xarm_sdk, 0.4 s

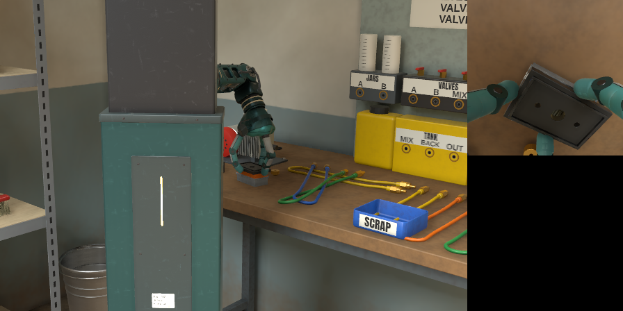R 313 -187 45, 0 0 -100, 79 61 0, 62, tips 0 -37 152, 35 20 152, -35 20 152. Base. Camera -1410 -169 505, 97 2 -24, 3 -100 1
arm.set_servo_cartesian([312.7, -186.7, 44.7, 179.9, -0.1, 127.4])
arm.set_gripper_position(356)
arm.move_thumb(0.0, -37.3, 151.9)
arm.move_index(34.8, 20.1, 152.4)
arm.move_middle(-34.8, 20.1, 152.1)
base.move(0.0, 0.0, 0.0)

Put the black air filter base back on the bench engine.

arm.set_servo_cartesian([316.6, -187.8, 95.3, 178.9, 3.3, 127.9])
arm.set_gripper_position(271)
arm.move_thumb(0.0, -28.8, 149.8)
arm.move_index(20.5, 12.5, 148.9)
arm.move_middle(-21.0, 11.8, 148.6)
base.move(-0.1, 0.0, 0.0)
